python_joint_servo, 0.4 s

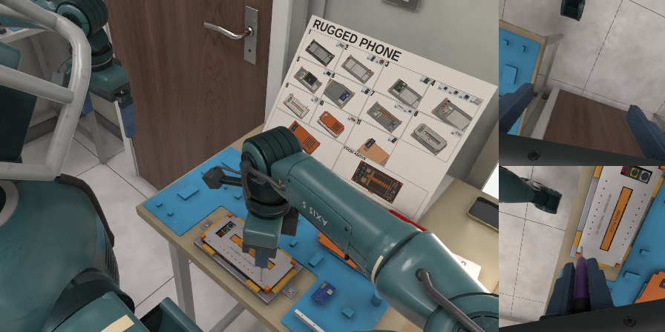R joints 125 49 -108 130 -68 83 -45, 325 -164 948, 1 0 -100, 86 51 1, 14. L joints 133 62 -107 128 118 -97 73, 317 239 1003, 1 2 -100, -15 99 2, 110. Torso joints 291. Base. Camera 15 -400 1495, 55 49 -68, 68 -73 3
right.servo_j([2.176, 0.853, -1.887, 2.267, -1.180, 1.443, -0.783])
right.gripper.move(0.014)
left.servo_j([2.326, 1.088, -1.861, 2.234, 2.060, -1.687, 1.272])
left.gripper.move(0.110)
torso.move(0.291)
base.move(0.000, 0.000, 0.000)

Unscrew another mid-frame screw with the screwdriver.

right.servo_j([2.088, 0.867, -1.800, 2.266, -1.210, 1.492, -1.651])
right.gripper.move(0.000)
left.servo_j([2.327, 1.085, -1.860, 2.231, 2.061, -1.688, 1.271])
